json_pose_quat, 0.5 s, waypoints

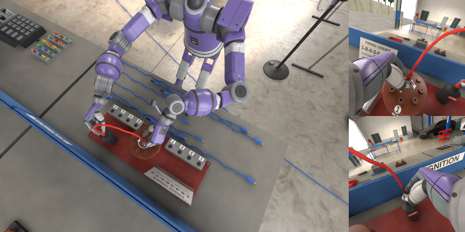R 770 -98 158, 42 59 -69, 82 -57 2, 0, tips 15 36 123, 16 58 126, 7 43 65, -10 42 57. L 693 101 162, 40 -57 -71, -82 -57 0, 10, tips 15 -29 125, 15 -65 126, 6 -43 74, -10 -40 66. Base. Camera 770 321 871, -32 -21 -92, -52 85 -1
{"right": {"position": [0.770, -0.098, 0.158], "rotation": [0.174, -0.812, -0.431, -0.353], "gripper": 0.000, "thumb": [0.015, 0.036, 0.123], "index": [0.016, 0.058, 0.126], "middle": [0.007, 0.043, 0.065], "ring": [-0.010, 0.042, 0.057]}, "left": {"position": [0.693, 0.101, 0.162], "rotation": [0.175, 0.821, -0.427, 0.335], "gripper": 0.010, "thumb": [0.015, -0.029, 0.125], "index": [0.015, -0.065, 0.126], "middle": [0.006, -0.043, 0.074], "ring": [-0.010, -0.040, 0.066]}, "base": [0.000, 0.000, 0.000]}

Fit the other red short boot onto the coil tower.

{"right": {"position": [0.766, -0.105, 0.164], "gripper": 0.006, "thumb": [0.016, 0.030, 0.124], "index": [0.017, 0.064, 0.125], "middle": [0.007, 0.044, 0.067], "ring": [-0.010, 0.041, 0.059]}, "left": {"position": [0.689, 0.106, 0.165], "gripper": 0.012, "thumb": [0.015, -0.027, 0.125]}}
